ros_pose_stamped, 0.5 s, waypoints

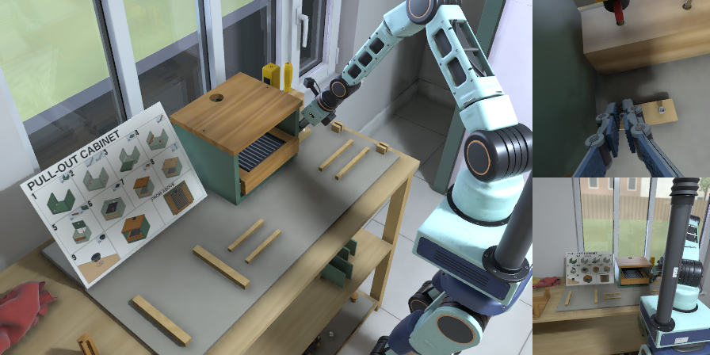R 654 -134 56, 55 5 -83, 8 -100 -1, 8. Base. Camera -153 956 1119, 47 -56 -68, -76 -64 0
pose: {position: {x: 0.6537, y: -0.1341, z: 0.0563}, orientation: {x: -0.956, y: -0.038, z: -0.289, w: 0.016}}
gripper: {position: 0.0077}
base: {forward: 0.0000, left: 0.0000, turn_left: 0.000}

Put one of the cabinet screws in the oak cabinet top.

pose: {position: {x: 0.5820, y: -0.1240, z: 0.2228}, orientation: {x: -0.950, y: -0.022, z: -0.310, w: 0.015}}
gripper: {position: 0.0000}
